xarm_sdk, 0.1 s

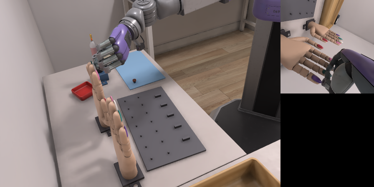R 750 -385 993, 73 -63 -26, 65 76 -1, 0, tips 17 40 103, 20 54 102, 6 35 85, -9 31 77, -18 32 69. Base. Camera 1126 35 1312, -64 -47 -61, -52 85 -11
arm.set_servo_cartesian([750.5, -385.5, 992.8, -177.5, 75.1, 142.0])
arm.set_gripper_position(0)
arm.move_thumb(17.5, 39.8, 102.9)
arm.move_index(19.7, 53.6, 102.1)
arm.move_middle(6.1, 35.4, 84.7)
arm.move_ring(-8.8, 31.0, 76.7)
arm.move_little(-18.0, 31.9, 68.6)
base.move(0.0, 0.0, 0.0)

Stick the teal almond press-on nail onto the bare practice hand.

arm.set_servo_cartesian([749.1, -384.8, 993.0, -177.5, 75.1, 142.0])
arm.move_thumb(17.5, 33.8, 103.9)
arm.move_index(18.7, 61.6, 104.1)
arm.move_middle(6.1, 35.6, 86.1)
arm.move_ring(-8.8, 31.0, 77.7)
arm.move_little(-18.1, 32.0, 70.1)
base.move(0.1, 0.0, 0.0)
